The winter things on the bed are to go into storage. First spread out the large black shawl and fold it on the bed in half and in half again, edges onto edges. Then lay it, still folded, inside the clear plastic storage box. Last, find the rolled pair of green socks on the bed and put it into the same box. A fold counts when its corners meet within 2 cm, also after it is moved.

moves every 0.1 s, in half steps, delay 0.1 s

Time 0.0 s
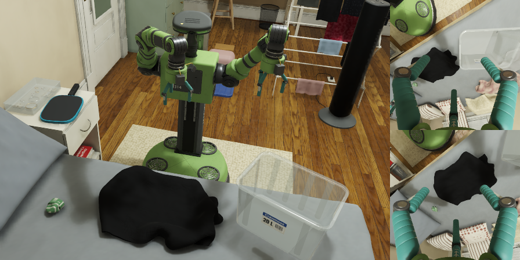C536 R489683563500600500598500482102e456645622 L578665558500600500598500482102e588642618

hold
R479516495496508498500e466494503
R449540486488522493500e421486512
R422562478482534491500e386484521
R408572475478540488500e375494522
R408574475478542488500e382504522
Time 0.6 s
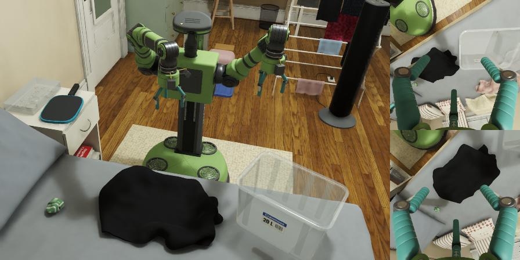C536 R479692560503600491594494467102e441643625 L578665558500600500598500482102e588642618

R408574475478542488500e385516519
R408574475478542488500e392524519
R406574474478542488500e396534517
R406574474479542490500e402542515
R406574474479542490500e402554513
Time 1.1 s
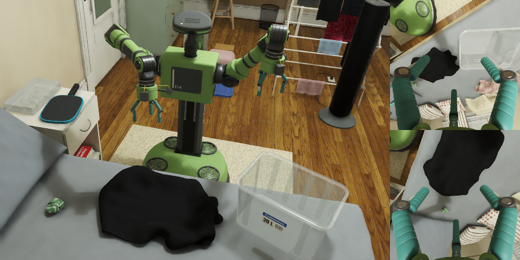C536 R459708555506596473578479441102e418648629 L578665558500600500598500482102e588642618

R406574474479540490500e408560514
R406574474476540490500e415564516
R406572474476542490500e420568518
R406572474476542490500e427570518
R406572474478542488500e435572517
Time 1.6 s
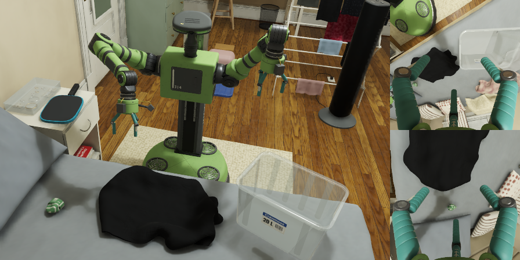C536 R439723549502590456555462426102e399662632 L578665558500600500598500482102e588642618

R404574473479542490500e442576517
R403574474479542490500
R404574473479542490497e455572519
R404574475476542490500e460568520
R404574475476542490500e468566514
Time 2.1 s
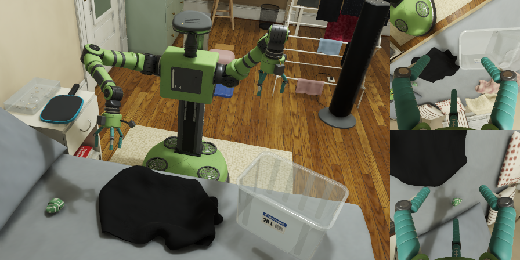C536 R418739544494582443527447420099e388677636 L578665558500600500598500482102e588642618

R404572475476542490500
R404572475477542491500
R404572475479542490500
R402574477478542488500
R401572475478542488500
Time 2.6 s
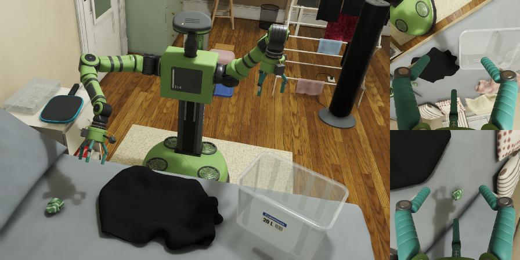C536 R398755539480573435498433426099e385690637 L578665558500600500598500482102e588642618

R402572477476542490500
R404572475477542491500
R404574475477542491500
R424558481483534492500
R454534490
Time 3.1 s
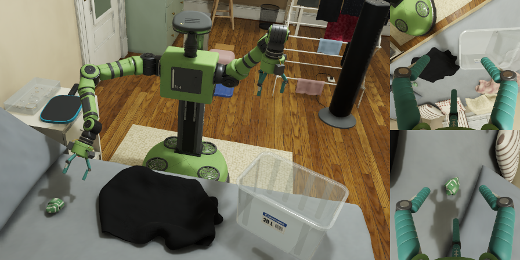C536 R377771534465564432473424442099e385703635 L578665558500600500598500482102e588642618

R485510496494508499500
hold
hold
R498506494
R490536478e520518472
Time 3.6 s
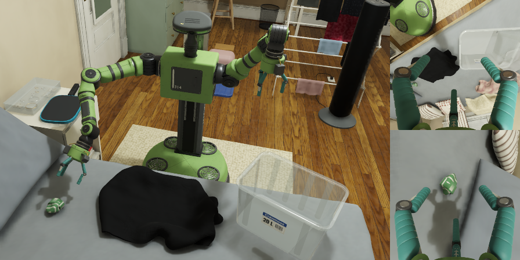C536 R375772534463563432470422445099e386704634 L578665558500600500598500482102e588642618

R479568458e540540449
R473588446e557558435
R471588442e571564433
R474576450
R478560457
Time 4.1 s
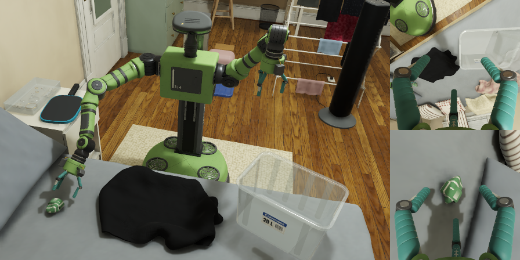C536 R370788524463563432470423444099e397715622 L578665558500600500598500482102e588642618

R482544466500500500500
R489528473
R493512483
R498502489497500499500
R498500497
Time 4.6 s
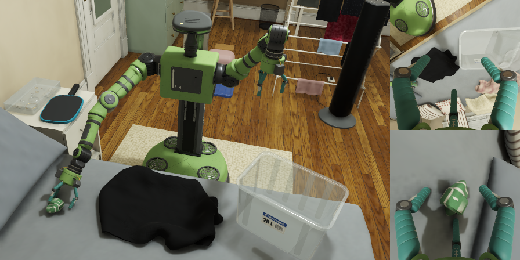C536 R368794519463563432470423444099e409724615 L578665558500600500598500482102e588642618

R499500498498500501479
R500500500
hold
hold
R500500500500500500480
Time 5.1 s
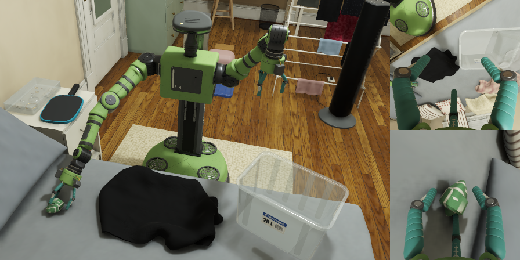C536 R367794518463563431471422445078e409724615 L578665558500600500598500482102e588642618

R499502498
R498502497500500500479
hold
R499502498500500500485
R499504498
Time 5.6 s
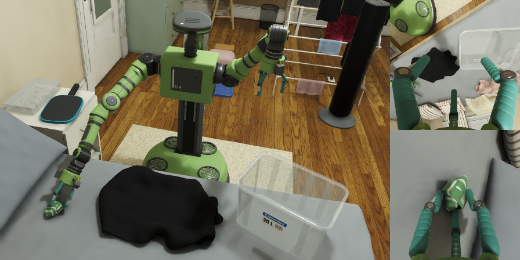C536 R367794518463563431471422445049e410725615 L578665558500600500598500482102e588642618

hold
hold
hold
R499506498502500499500
hold
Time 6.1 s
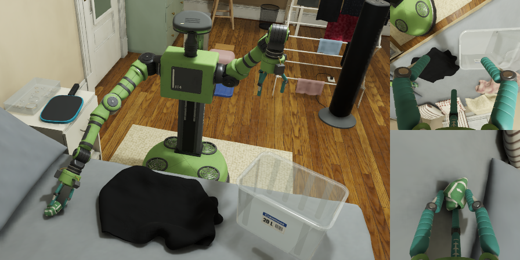C536 R367794518463562431471422445046e412726614 L579665558500600500598500482102e588642618

R500506500
hold
R503504501
R502494503
R501490516e453450512
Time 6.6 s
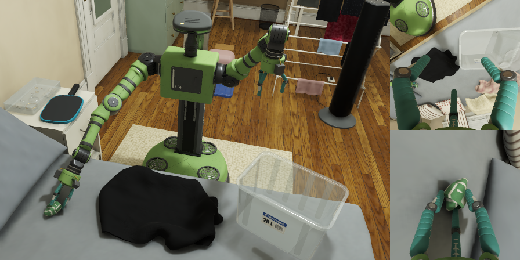C536 R367794518463563431470422445046e411726614 L578665558500600500598500482102e588642618

R499484527e439438520
R495478532
R498476530
R498474526
R500474524e457474533
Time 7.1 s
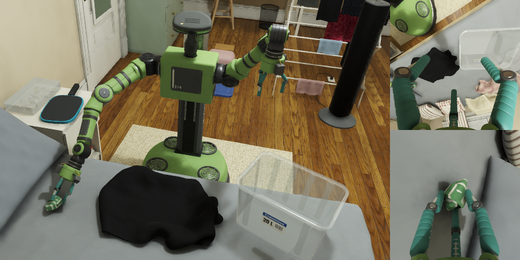C536 R367790523463563432470422444045e400715619 L578665558500600500598500482102e588642618

R498472540502502499500e448472545
R496466570505504497500
R493468601507506496500
R493476625510508493500
R493490637512510492500
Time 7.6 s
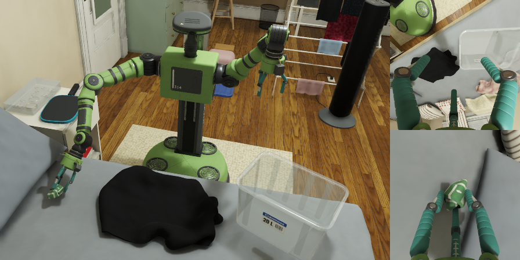C536 R366783539462566435467425443045e386707635 L578665558500600500598500482102e588642618

R492498643513512491500
R493504640513512491500
R492506635513512491500
R493516625513510494500
R493528608509508496500
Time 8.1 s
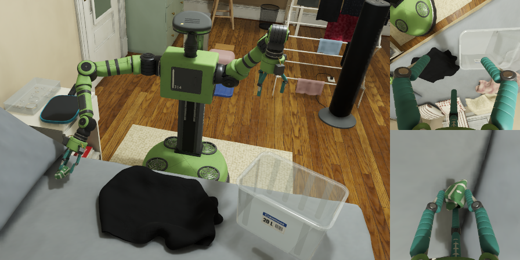C536 R365783568462573444458432440045e376704658 L578665558500600500598500482102e588642618

R494540588
R495548568503502498500
R496548551
R498540537
R500528524
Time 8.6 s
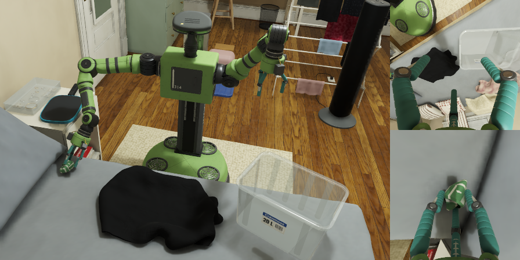C536 R364792582462575446456434439045e375706667 L578665558500600500598500482102e588642618

hold
hold
R499514510
hold
hold
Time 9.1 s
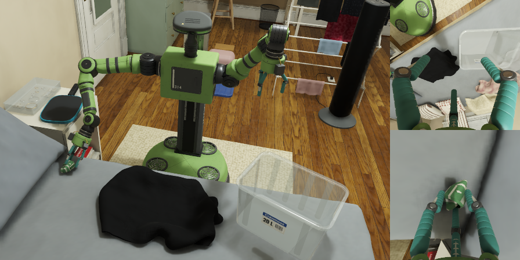C536 R364793583461573444457432440045e375706668 L579665558500600500598500482102e588642618

R497512509505504497514
R497508509505504497537
R497504507
R502488499
R512458511
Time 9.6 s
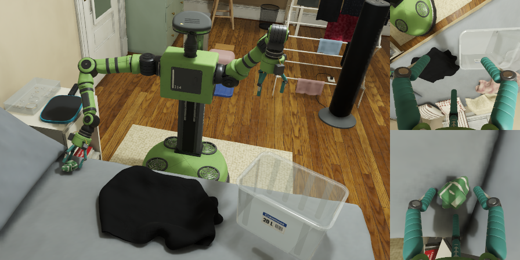C536 R364793584461575446456434439082e375706668 L578665558500600500598500482102e588642618

R523426523502500499500
R539412526505500497500
R556420518510500493500
R578442498517502489497
R595464480523502484496
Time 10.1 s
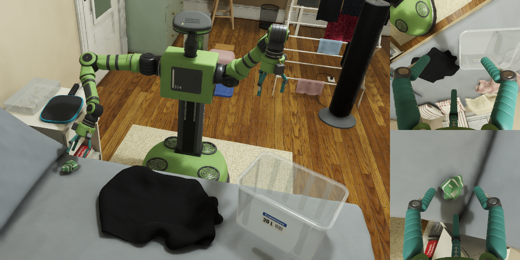C536 R373778588463579450453438437082e375703677 L578665558500600500598500482102e588642618

R610480467527504479500
R617486460529504478500
R619488458530504477500
R619488458530504477496e525482380
R619490458530504477500e534480383
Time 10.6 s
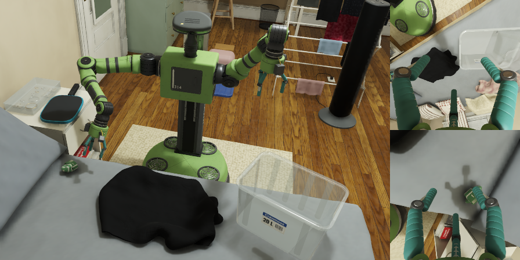C536 R397774580476592469443460428074e377701655 L578665558500600500598500482102e588642618

R619490458529504478500e544482386
R619488458528504477500e550488392
R617488460528504477497e556492397
R613488460528502477500
R605490463525502480500
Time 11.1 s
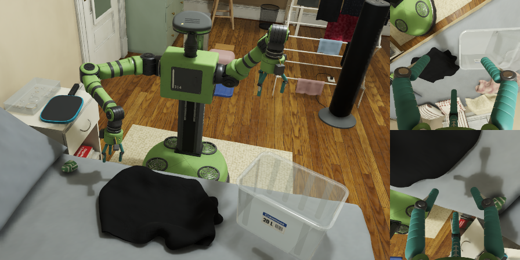C536 R422772571491599489437486424071e387698632 L578665558500600500598500482102e588642618

R586492471520502484500
R563494479515502487500
R535496488
hold
hold
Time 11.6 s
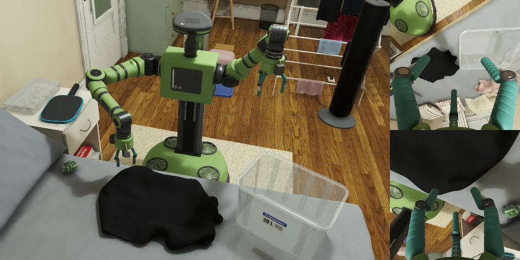C536 R435771566500600500435500424071e395699622 L578665558500600500598500482102e588642618

hold
hold
R500500500
L504498502498498501500
L509494503497496502500
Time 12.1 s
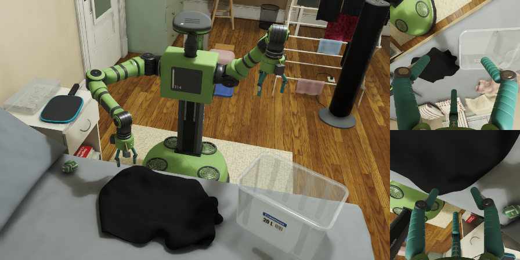C536 R435771566500600500435500424071e395699622 L578665558500600500598500482102e588642618

L518490505493492504500
L524486508489490505500
L529484512487488506500
L534482515484486508500
L540480516483484511500
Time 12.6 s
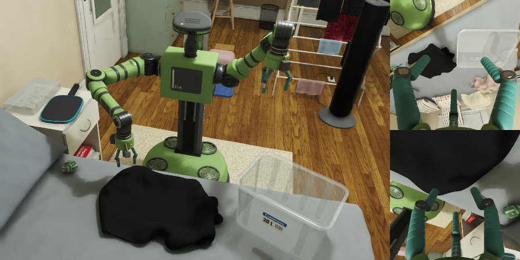C536 R435771566500600500435500424071e395699622 L583662560496600492599503489102e593642623

L546480518483482514500e540504545
L549478520481480515500e541506550
L551478521478478517500e546512554
L552480523476478521500e551520557
L554482524475478524500
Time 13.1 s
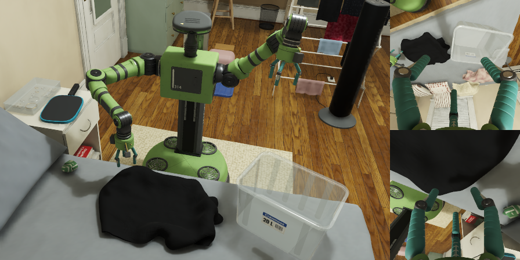C536 R435771566500600500435500424071e395699622 L594657564486596476599515503102e602644634

L554486524475478527500
L553488522473478528500
L551492521472478531500e557550556
L547494519473478535500e555558552
L542500515474480537500e553564546
